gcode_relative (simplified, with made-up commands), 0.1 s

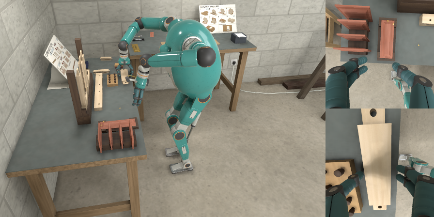R 420 -244 787, 0 0 -100, -100 0 0, 73, tips 0 -46 146, 12 45 147, -12 45 147. L 399 398 955, 29 1 -96, 0 -100 -1, 56, tips 0 37 146, 12 -36 147, -12 -36 146. Base. Camera 484 1562 1703, -16 -80 -57, -98 19 1

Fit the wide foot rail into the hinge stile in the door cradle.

T1 G91 G1 X-1.4 Y0.3 Z0.1 A0.0 B0.0 C0.0 S62.7
T1 M100 (thumb) 0.0 6.0 -1.0
T1 M100 (index) 0.0 -4.0 0.0
T1 M100 (middle) 0.0 -4.0 0.0
T2 G91 G1 X0.0 Y0.0 Z0.0 A0.0 B0.0 C0.0 S55.9
